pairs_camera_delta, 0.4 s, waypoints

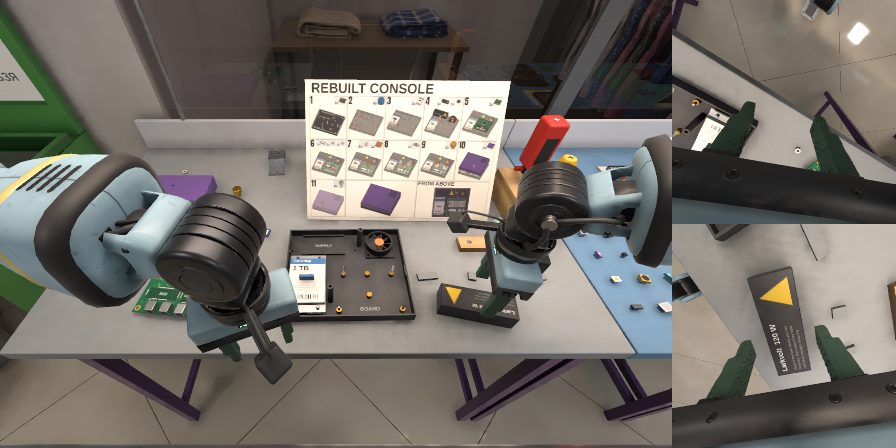R 254 113 511, 0 68 74, 22 -72 66, 64. L -101 160 411, 0 67 74, -94 26 -24, 60. Base. Head 0 47. Camera 523, 0 -68 -74

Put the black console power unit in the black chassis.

R: position x=+0 y=+23 z=+25 rotation rx=+0.1 ry=+0.0 rz=+0.2 | L: position x=+0 y=+0 z=+0 | base forward=+0 left=+0 turn_left=+0.0
